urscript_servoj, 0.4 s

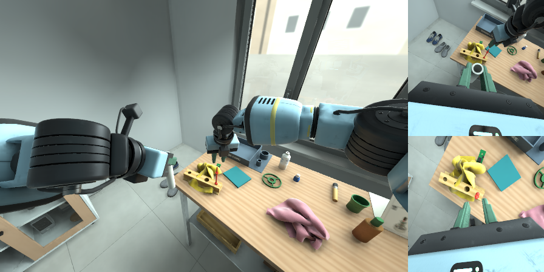R joints 130 13 -112 74 -80 68 50, 623 -60 193, 25 4 -97, 15 -99 0, 28. L joints 112 42 -67 136 -122 88 68, 468 97 326, 70 -29 -65, -38 -93 0, 21. Torso joints 433. Base. Camera 189 0 567, 86 0 -52, 0 -100 0
servoj([2.2701, 0.2301, -1.9576, 1.2896, -1.4041, 1.1814, 0.8746]) # right
rq_move(190) # right
servoj([1.9520, 0.7244, -1.1766, 2.3693, -2.1335, 1.5414, 1.1829]) # left
rq_move(207) # left
set_torso([0.433])
set_base([0.000, 0.000, 0.0000])

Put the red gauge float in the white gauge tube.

servoj([2.1903, 0.2031, -1.9836, 1.2363, -1.4487, 1.1242, 0.8764]) # right
servoj([1.9530, 0.7245, -1.1757, 2.3705, -2.1326, 1.5421, 1.1835]) # left
rq_move(254) # left
set_base([0.000, 0.000, -0.0002])
